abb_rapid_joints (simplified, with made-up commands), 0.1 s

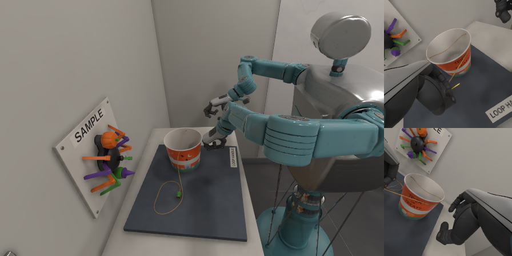R joints 99 43 -94 131 38 -81 96, 488 -107 203, 25 13 -96, 97 -1 26, 18, tips 17 24 106, 17 70 107, 7 44 74. L joints 116 32 -113 113 74 -59 92, 474 70 158, -20 -20 -96, -98 0 20, 0, tips 18 -38 106, 20 -51 108, 6 -44 65. Torso joints 325. Base. Camera 461 717 686, 14 -83 -54, -99 -12 -7
T_ROB_R: MoveAbsJ [99.5,42.7,-94.0,131.1,38.2,-81.1,96.1], v10, fine, tool0;
T_ROB_R: g_MoveTo 17.8;
T_ROB_R: Set_thumb [17.0,24.0,106.2];
T_ROB_R: Set_index [16.9,69.7,107.4];
T_ROB_R: Set_middle [6.6,43.8,74.0];
T_ROB_L: MoveAbsJ [115.5,31.7,-112.9,113.0,74.1,-59.2,92.3], v10, fine, tool0;
T_ROB_L: g_MoveTo 0.0;
T_ROB_L: Set_thumb [17.8,-37.7,106.3];
T_ROB_L: Set_index [19.6,-51.2,108.0];
T_ROB_L: Set_middle [6.3,-43.6,65.1];
Set_torso [324.9];
Set_base [0.0,0.0,0.0];

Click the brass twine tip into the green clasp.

T_ROB_R: MoveAbsJ [99.4,42.8,-94.0,131.1,38.0,-81.0,96.2], v10, fine, tool0;
T_ROB_R: g_MoveTo 17.5;
T_ROB_R: Set_thumb [16.8,24.0,106.5];
T_ROB_R: Set_index [16.7,69.8,107.3];
T_ROB_R: Set_middle [6.7,43.9,73.5];
T_ROB_L: MoveAbsJ [116.0,37.3,-114.0,115.3,74.2,-59.6,88.3], v300, fine, tool0;
T_ROB_L: Set_thumb [18.4,-41.2,104.2];
T_ROB_L: Set_index [19.6,-48.4,106.2];
T_ROB_L: Set_middle [6.3,-43.6,65.0];
